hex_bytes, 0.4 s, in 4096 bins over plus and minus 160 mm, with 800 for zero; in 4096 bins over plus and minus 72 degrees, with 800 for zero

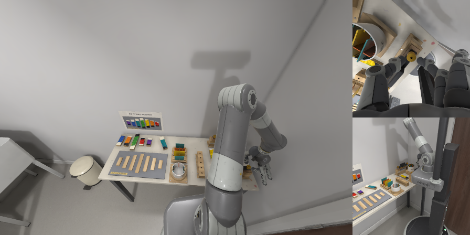R 500 769 371, 0 100 0, 50 0 -87, 29, tips 0 -27 176, 30 113 167, 0 25 178, -30 115 165. Base. Camera 923, 0 67 74, 100 0 0

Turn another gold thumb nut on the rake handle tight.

80F81D7ED8008017F2E0F8008447FD80084C7BF8007BD7FF80083D7C7800800800
